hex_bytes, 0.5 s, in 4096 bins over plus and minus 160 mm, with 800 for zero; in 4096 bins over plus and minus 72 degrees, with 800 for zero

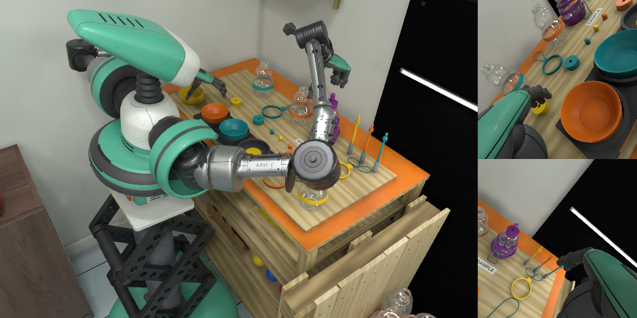R 260 604 989, 0 100 0, 81 -1 58, 96, tips 15 -12 123, 23 106 124, 6 106 125, -10 40 67, -22 39 60. L -118 891 1376, 0 100 0, -99 0 -16, 96, tips 15 28 114, 21 -122 114, 4 -122 115, -13 -123 111, -29 -118 92. Base. Camera 1848, 1 66 75, 100 -2 0

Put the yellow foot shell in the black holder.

8008008008008008000008008008008008008008008008008008008008008008003419CE8377FF8005A1000800800800800800800800800800800800800800800800800800800
